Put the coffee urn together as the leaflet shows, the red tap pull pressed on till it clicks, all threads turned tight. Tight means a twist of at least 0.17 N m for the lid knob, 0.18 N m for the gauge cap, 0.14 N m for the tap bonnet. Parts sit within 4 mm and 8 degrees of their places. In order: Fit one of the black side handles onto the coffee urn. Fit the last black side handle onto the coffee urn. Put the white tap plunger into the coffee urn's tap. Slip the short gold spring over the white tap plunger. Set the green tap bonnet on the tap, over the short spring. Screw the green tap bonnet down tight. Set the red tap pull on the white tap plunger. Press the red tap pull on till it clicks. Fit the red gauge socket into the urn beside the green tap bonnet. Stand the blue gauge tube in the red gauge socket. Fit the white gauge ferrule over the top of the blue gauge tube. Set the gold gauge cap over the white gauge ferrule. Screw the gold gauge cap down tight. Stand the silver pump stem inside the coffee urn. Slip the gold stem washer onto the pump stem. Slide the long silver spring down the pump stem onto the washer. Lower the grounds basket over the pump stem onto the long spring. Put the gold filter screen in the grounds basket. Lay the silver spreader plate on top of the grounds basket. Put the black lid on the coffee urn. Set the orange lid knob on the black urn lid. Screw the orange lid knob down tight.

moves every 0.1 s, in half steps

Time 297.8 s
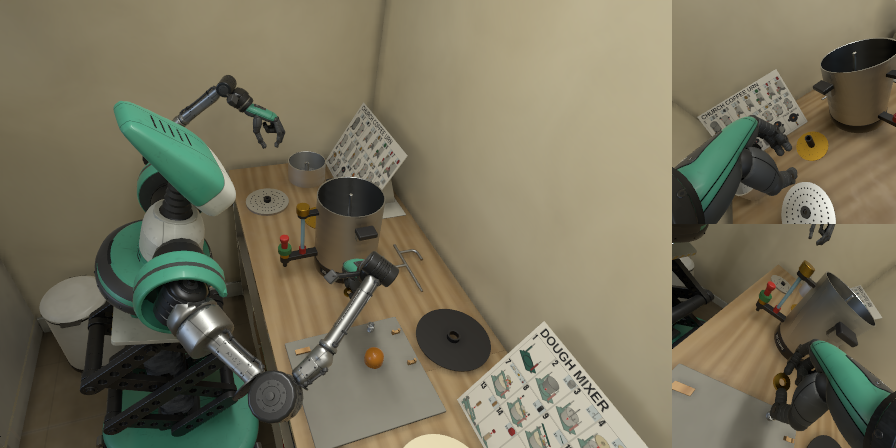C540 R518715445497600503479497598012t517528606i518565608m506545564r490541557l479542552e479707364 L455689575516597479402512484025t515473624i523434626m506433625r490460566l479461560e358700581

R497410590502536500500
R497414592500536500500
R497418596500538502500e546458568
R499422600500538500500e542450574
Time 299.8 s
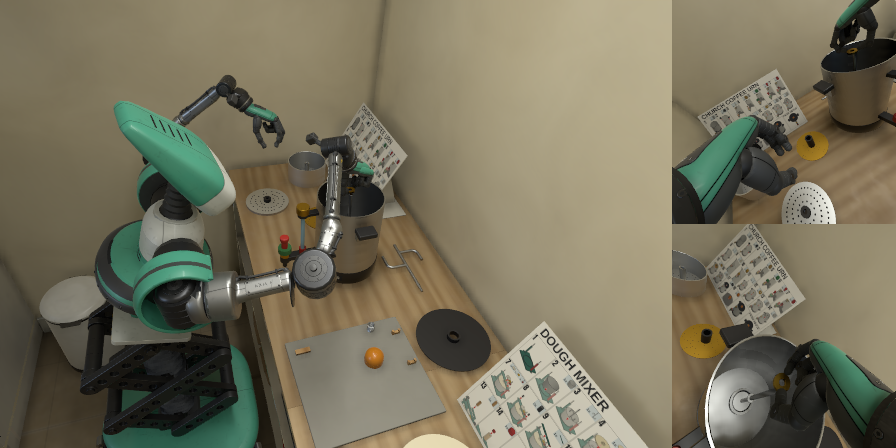C540 R519689514497600502566501575012t517527607i518564607m506545564r490542557l479542552e495681421 L455689576516596479402512484025t515473624i523434626m506433625r490460566l479461560e358700581

R510506482510500514500
R504508492504500506500
R500508500
R498510502
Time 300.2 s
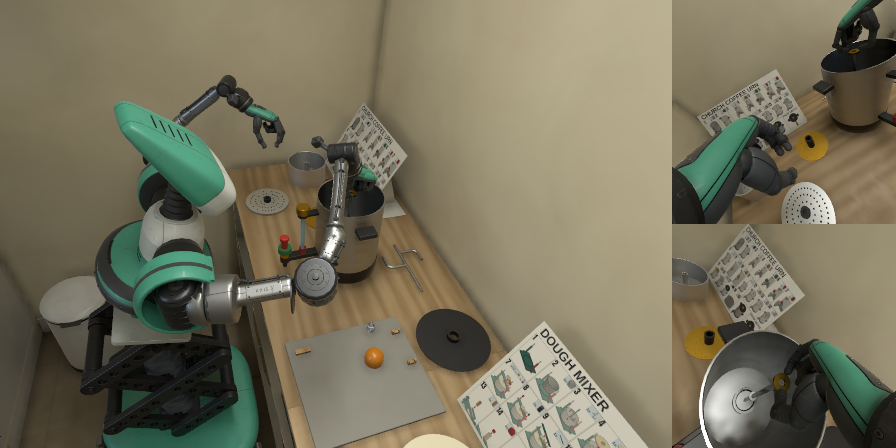C540 R520691513493600505566501575012t517527607i518564607m506545564r490542557l479542552e496683418 L455689575516596479402512484025t515473624i523434626m506433625r490460566l479461560e358700581

R498510500
R500508498
R500504500
hold
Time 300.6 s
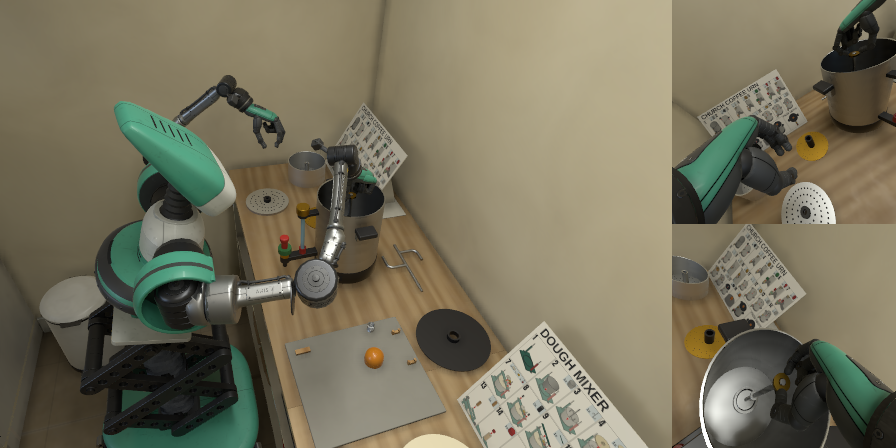C540 R520693513493600505566501575012t517527607i518564607m506545564r490542557l479542552e496684418 L455689575516597479402512484025t515473624i523434626m506433625r490460566l479461560e358700581

hold
hold
hold
R498506498498500504500
R496512498498500508500
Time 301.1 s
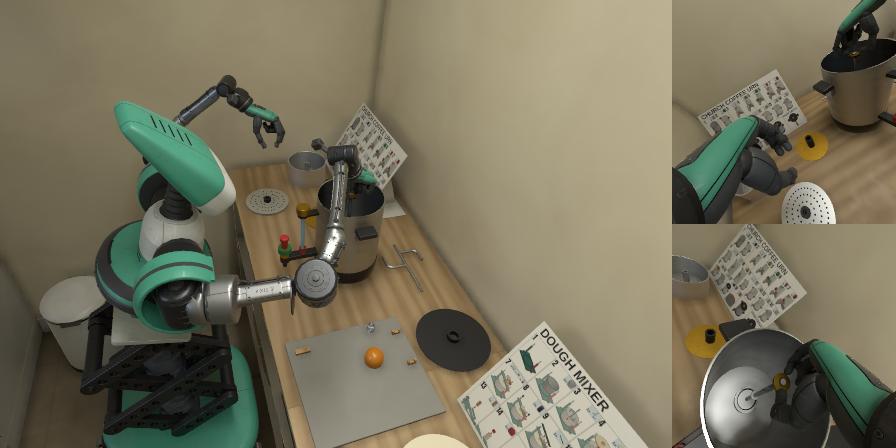C540 R520693513492600504566502575012t517527607i518564607m506545564r490542557l479542552e496685418 L455689575516596479402512484025t515473624i523434626m506433625r490460566l479461560e358700581

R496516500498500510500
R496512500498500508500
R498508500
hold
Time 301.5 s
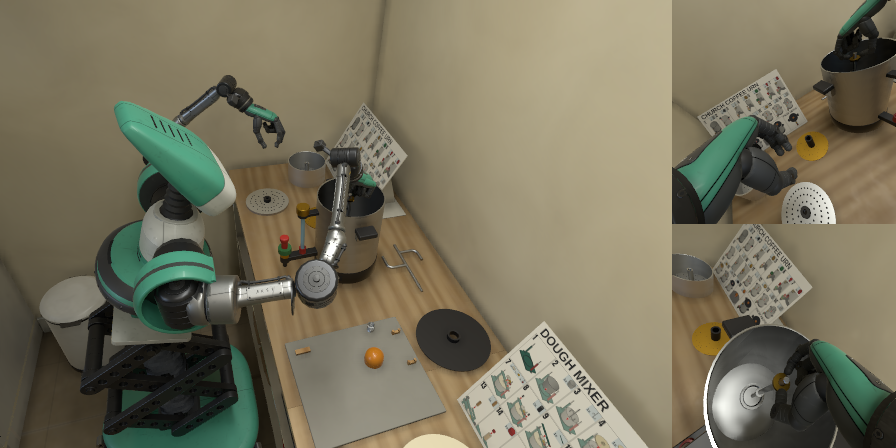C540 R519696513487599503566507575012t517527607i518564607m506545564r490542557l479542552e496686419 L455689575516596479402512484025t515473624i523434626m506433625r490460566l479461560e358700581

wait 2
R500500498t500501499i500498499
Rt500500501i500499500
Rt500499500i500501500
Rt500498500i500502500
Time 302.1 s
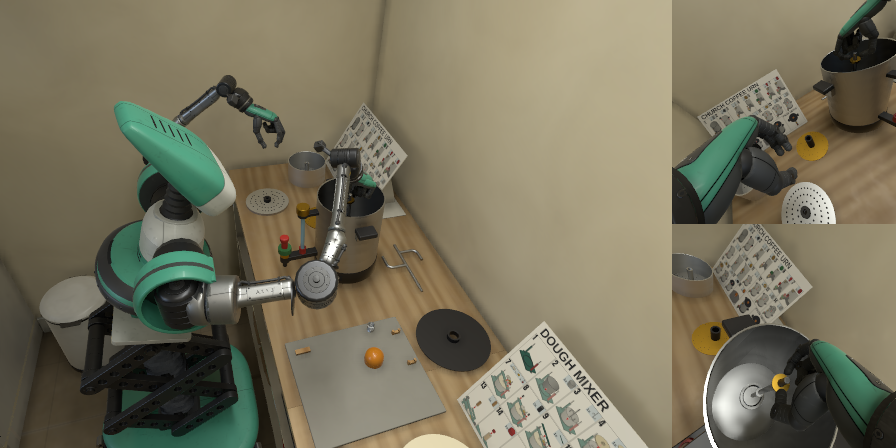C540 R519696513487599503566506575013t517527607i518564607m506545564r490542557l479542552e496686419 L455689575516596479402512484025t515473624i523434626m506433625r490460566l479461560e358700581

R500498500t500496499i500504500m500500501r500500501l500500501
R500494500t499494499i499507500m500499505r500498503l500499502
R500480500m500499507r500497504l501497503
R500464500t500498500i499504500m500500506r500497504l500499503
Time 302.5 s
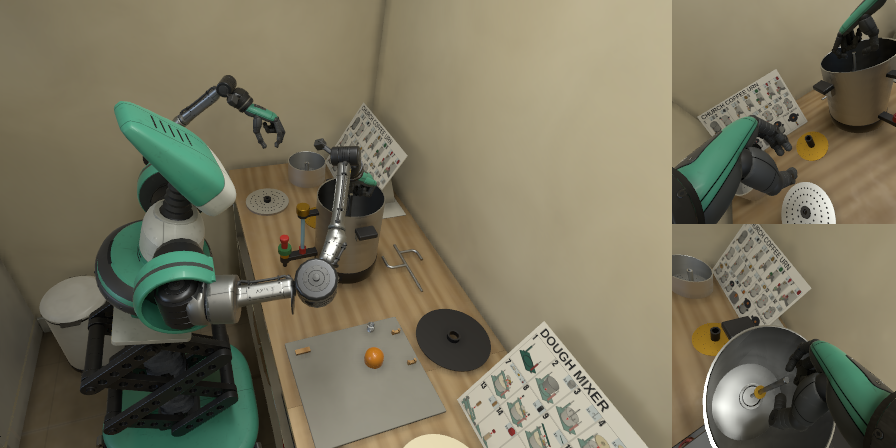C540 R519693513487599503566506575022t516521606i517572607m506543570r490540561l479539555e496685419 L455689575516596479402512484025t515473624i523434626m506433625r490460566l479461560e358700581

R502456496m500500504r500500502l500500502
R502458492m500500503r500500502l500500502
R502472494r500500502
Rr500500502l500500502
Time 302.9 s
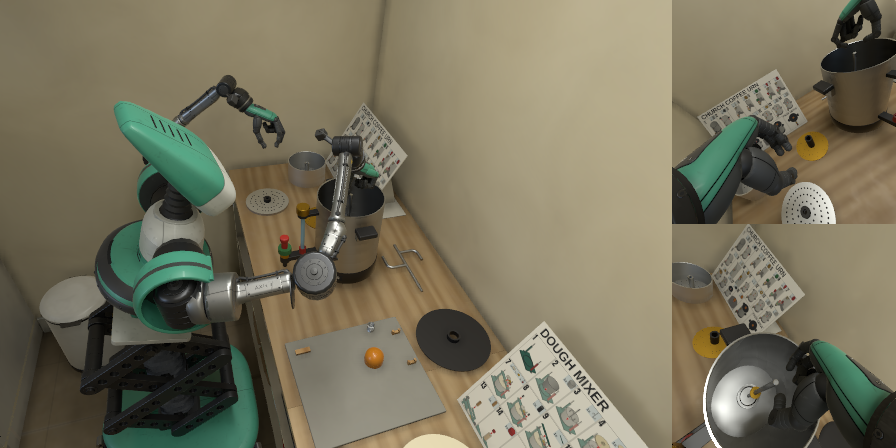C540 R519687512487599503566506575022t517521606i517572607m506543574r490539563l479539557e495681420 L455689575516596479402512484025t515473624i523434626m506433625r490460566l479461560e358700581

Rl500500502
Rr500501501
Rr500501501
Rr500501501l501500501
Ri500501501
Rt500498504i500504506m500500504
Rt501490513i501514515m499505523
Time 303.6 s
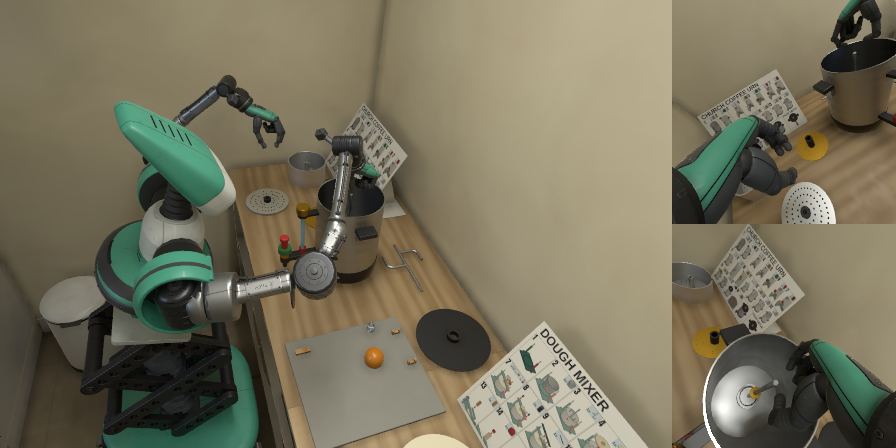C540 R519687512487599503566506575024t517520607i517574610m506543575r490540566l479539559e495681421 L455689575516596479402512484025t515473624i523434626m506433625r490460566l479461560e358700581

Rt501479517i503525516m499525543
Rt501472511i506525509m500549542
Rt499479504i506513502m501551526
Rt497490500i504506499m501535507
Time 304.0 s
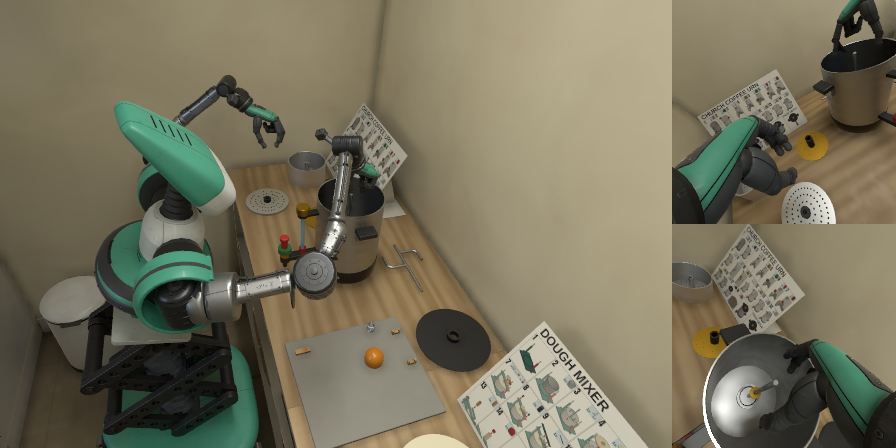C540 R519687512487599503566506575088t518492624i522603625m505588625r490540566l479539559e495681421 L455689575516596479402512484025t515473624i523434626m506433625r490460566l479461560e358700581

Rt497496499m501519500
hold
hold
Rt500499500m500501500
hold
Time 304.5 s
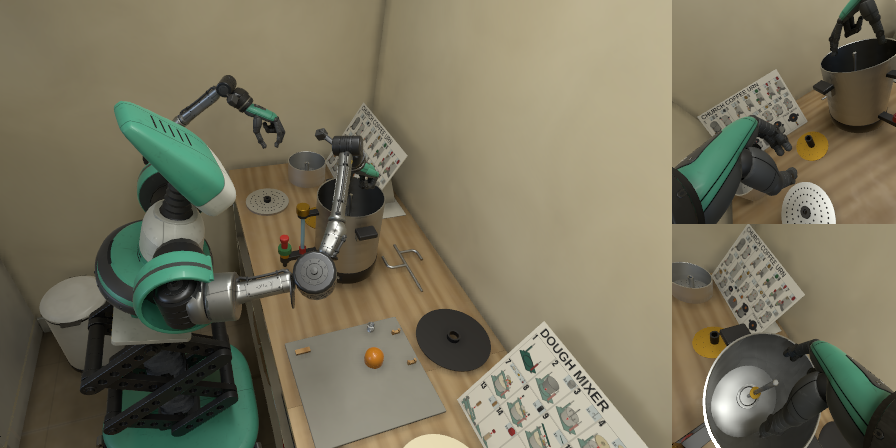C540 R519687512487599503566506575096t515488623i524605624m506607625r490540566l479539559e495681421 L455689575516596479402512484025t515473624i523434626m506433625r490460566l479461560e358700581

hold
hold
R510492484502502498500t500503501i500495501m500496500
R524486464504504498500t500508501i500489501m500491500
R540478440506506496500t500511501i500486500m500487500
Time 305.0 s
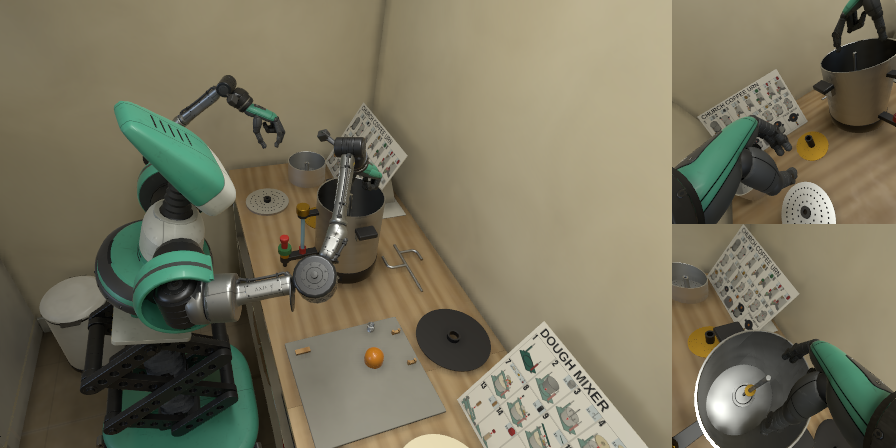C540 R521685509488599504567505574094t515491624i523599626m506602625r490540566l479539559e496681418 L455689576516596479402512484025t515473624i523434626m506433625r490460566l479461560e358700581

R551478422506506496500t500512500i500489500m500487500e502502434
R557484406508508494500t500511500i500489500m500487500
R557496396508510494500t500512500i500487500m500488500
R553522394506510494500t500514500i500488500m500488500
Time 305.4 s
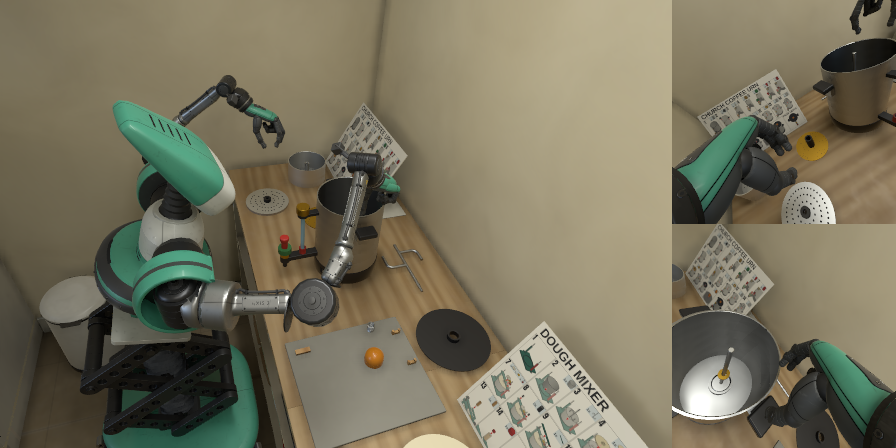C540 R533683489493599511572497570058t515509624i523580625m506583625r490540566l479539559e496684403 L455689575516596479402512484025t515473624i523434626m506433625r490460566l479461560e358699581

R547544398502510494500t500504500i500501500m500499500
R535568406500510496500t500507500i500499500m500498500r500500498l500500498
R523580412498510498500t500502500i500497500m500496500r499500500l500499500e475544410
R511592418496510498500t500504500m500495500r500500501
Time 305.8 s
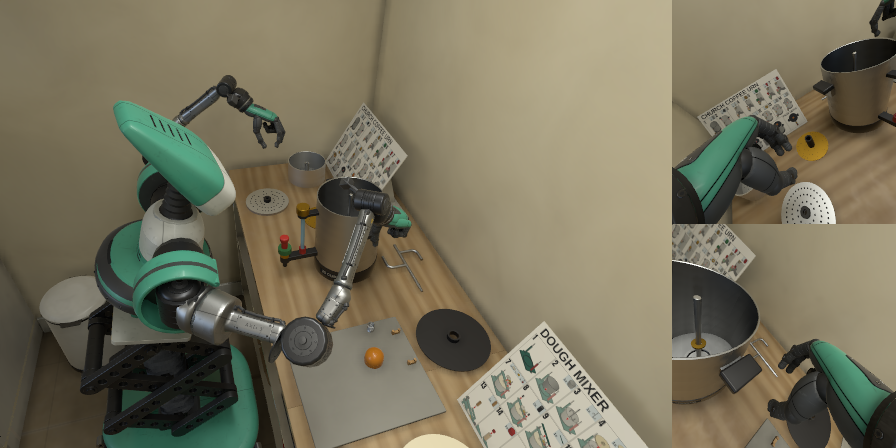C540 R540694473496599512576495565048t515516624i523578625m506579625r490540565l479539559e493693385 L455689575516596479402512484025t515473624i523434626m506433625r490460566l479461560e358699581

R503596422494510498500t500501500i500499500m500499500l500500501
R496598426492512498500t500506500i500498500m500498500r500500499l500501499
R492598430490512500500t500501500i500499500m500499500r499500500l500501500
R486600432490512500500t500504500i500497500m500497500r500500499l500500499
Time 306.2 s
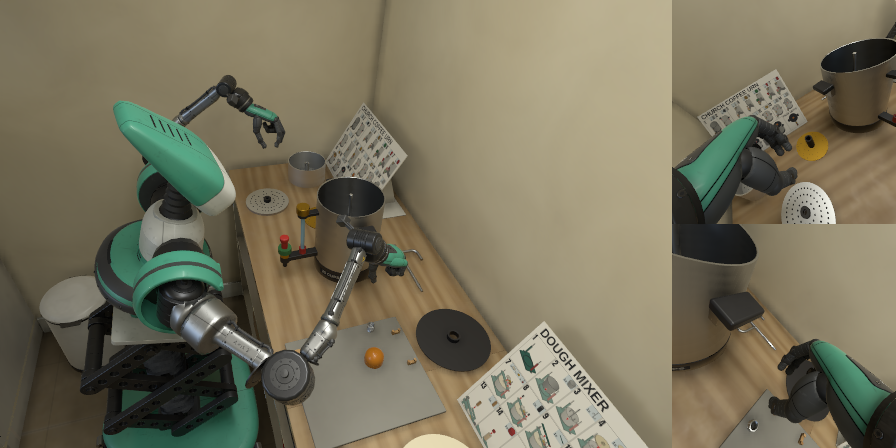C540 R539717456499600506581498558042t515519624i523575626m506576625r490540565l479540559e484700370 L455689575516596479402512484025t515473624i523434626m506433625r490460566l479461560e358699581

R484600434490512498500t500499500i500501500m500500501r500500501l500499501
R484598444490512498500
R486594458492510498500t500498500m500501500
R492578478e478508478
